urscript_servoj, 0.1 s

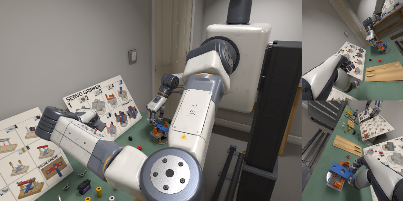R joints 39 38 -71 122 47 -59 5, 366 -9 93, -1 1 -100, 33 94 0, 15, tips 15 33 124, 23 61 124, 6 64 125, -10 43 56, -22 42 51. L joints -25 64 25 108 122 -66 -69, 409 360 222, 18 -36 -92, -40 82 -40, 40, tips 15 -19 124, 21 -74 125, 4 -74 125, -12 -75 122, -28 -77 109. Torso joints 827. Base. Camera -71 757 596, 48 -78 -39, -86 -52 -1
servoj([0.6859, 0.6624, -1.2468, 2.1320, 0.8201, -1.0382, 0.0904]) # right
rq_move(216) # right
set_thumb([0.015, 0.033, 0.124]) # right
set_index([0.023, 0.061, 0.124]) # right
set_middle([0.006, 0.064, 0.125]) # right
set_ring([-0.010, 0.043, 0.056]) # right
set_little([-0.022, 0.042, 0.051]) # right
servoj([-0.4413, 1.1167, 0.4372, 1.8764, 2.1255, -1.1440, -1.2127]) # left
rq_move(149) # left
set_thumb([0.015, -0.019, 0.124]) # left
set_index([0.021, -0.074, 0.125]) # left
set_middle([0.004, -0.074, 0.125]) # left
set_ring([-0.012, -0.075, 0.122]) # left
set_little([-0.028, -0.077, 0.109]) # left
set_torso([0.827])
set_base([0.000, 0.000, 0.0000])

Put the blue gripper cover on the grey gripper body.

servoj([0.6849, 0.6693, -1.2432, 2.1268, 0.8325, -1.0251, 0.0806]) # right
rq_move(254) # right
set_thumb([0.016, 0.041, 0.122]) # right
set_index([0.023, 0.059, 0.124]) # right
set_middle([0.006, 0.059, 0.123]) # right
set_ring([-0.011, 0.042, 0.057]) # right
set_little([-0.021, 0.042, 0.051]) # right
set_middle([0.004, -0.075, 0.125]) # left
set_little([-0.028, -0.078, 0.109]) # left
set_base([0.000, 0.000, -0.0002])
